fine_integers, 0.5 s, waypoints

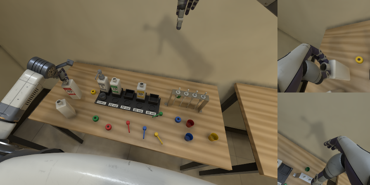R 625 -26 573, 0 0 -100, 100 0 0, 96, tips 15 -12 123, 21 106 124, 4 106 125, -13 107 122, -28 104 102. L 493 535 242, 2 1 -100, -78 -63 -2, 19, tips 16 -28 124, 24 -61 125, 7 -63 125, -10 -41 57, -22 -41 51. Base. Head 12 54. Camera 122 16 773, 57 13 -81, 22 -98 0
62499,-2583,57284,-22215,-22213,18,9600,1492,-1201,12307,2112,10563,12425,394,10632,12533,-1256,10667,12163,-2815,10435,10223,49321,53481,24162,-28166,13444,-205,1898,1562,-2819,12412,2374,-6093,12481,668,-6343,12535,-970,-4106,5680,-2152,-4099,5142,0,0,0,2180,9409

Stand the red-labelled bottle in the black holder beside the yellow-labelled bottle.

62462,-2574,57291,-22217,-22218,6,9600,1492,-1200,12307,2112,10562,12425,393,10631,12533,-1256,10666,12164,-2815,10434,10224,48227,39924,27162,-27913,14151,-258,389,1768,-5427,11494,2169,-4949,12085,584,-4951,11938,-1014,-4342,5553,-2115,-4094,5150,2,1,0,2180,9409
